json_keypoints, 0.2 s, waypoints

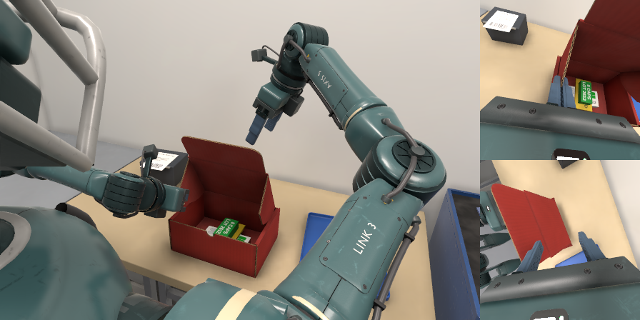R 576 -59 295, 13 40 -91, 98 -17 7, 69. L 496 101 134, 85 0 -52, 1 -100 1, 2. Base. Camera -77 -280 561, 83 34 -44, 39 -92 2
{"right": {"points": [559.9, -107.4, 404.1, 531.7, -51.6, 292.4, 619.6, -67.0, 298.3]}, "left": {"points": [393.5, 100.6, 196.8, 496.0, 89.8, 134.3, 495.8, 111.8, 134.0]}, "base": [0.0, 0.0, 0.000]}

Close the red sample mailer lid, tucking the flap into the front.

{"right": {"points": [559.1, -59.4, 396.6, 520.6, -11.4, 284.2, 610.0, -15.2, 287.7]}, "left": {"points": [394.7, 100.8, 196.6, 496.2, 91.3, 132.5, 495.9, 111.3, 132.2]}, "base": [0.1, -0.2, 0.000]}
